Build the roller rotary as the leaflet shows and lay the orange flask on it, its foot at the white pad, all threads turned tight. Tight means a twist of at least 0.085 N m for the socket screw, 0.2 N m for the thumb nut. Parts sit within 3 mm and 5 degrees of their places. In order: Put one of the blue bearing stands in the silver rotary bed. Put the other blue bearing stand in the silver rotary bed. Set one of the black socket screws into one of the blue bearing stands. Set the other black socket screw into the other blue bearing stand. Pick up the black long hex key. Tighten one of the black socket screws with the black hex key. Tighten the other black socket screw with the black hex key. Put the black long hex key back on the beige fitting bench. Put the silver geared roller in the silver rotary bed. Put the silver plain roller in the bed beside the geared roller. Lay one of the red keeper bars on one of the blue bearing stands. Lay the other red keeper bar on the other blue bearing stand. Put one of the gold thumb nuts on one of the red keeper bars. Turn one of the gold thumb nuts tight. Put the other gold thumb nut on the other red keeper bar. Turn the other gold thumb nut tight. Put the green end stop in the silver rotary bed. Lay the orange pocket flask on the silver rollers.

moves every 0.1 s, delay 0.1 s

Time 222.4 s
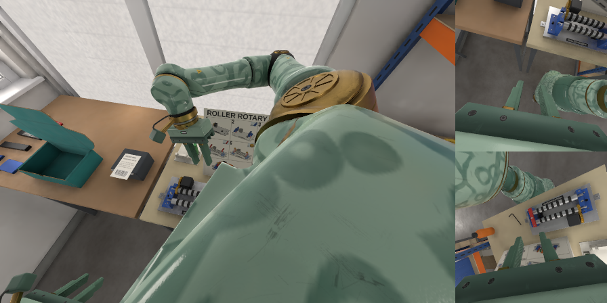C555 R484600312524591466411535530034e538557359 L417632242509588547598501479032e407568145 E440555

R535485549511521493500
R540493550513521495500
R542498550513521495500
R542499549513522495500
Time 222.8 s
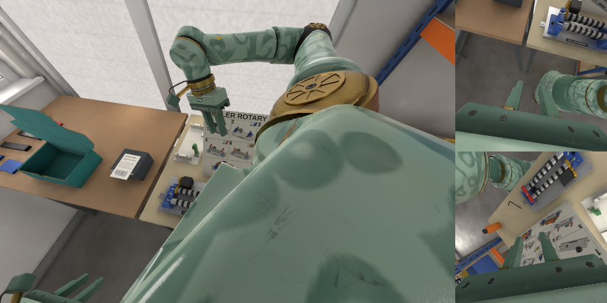C555 R498592332525593473429537560034e555542358 L417631242509588547598501479032e407568145 E440555

R542498549514522495500
R543498549514521495500
R544498550514522496500
R544499549513522496500
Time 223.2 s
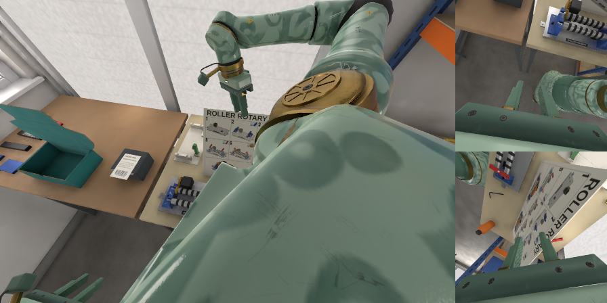C555 R515592354524595483455527585034e573528350 L417631242509588547598501479032e407568145 E440555

R544505548513522496500e518487484
R543513546513523497500e515495487
R541524540511523500500
R538536533509522502500
